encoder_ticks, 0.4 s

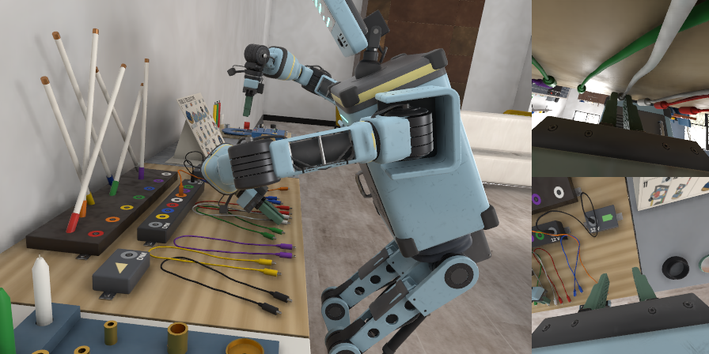R joints 143 64 -95 108 -78 99 -136, 477 -348 250, 10 1 -100, 1 -100 -1, 42. L joints 105 18 -102 89 126 -100 62, 322 79 15, -82 13 -57, -15 -99 0, 12. Torso joints 379. Base. Camera 326 1101 421, 4 -96 -27, -99 -7 9
3680,2779,973,3274,1159,3174,498,42,3247,2253,884,3058,3486,913,2756,12,379,0,0,2048

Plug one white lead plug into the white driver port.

3679,2779,971,3275,1158,3173,498,42,3335,2294,916,3161,3462,958,2825,0,380,0,0,2048
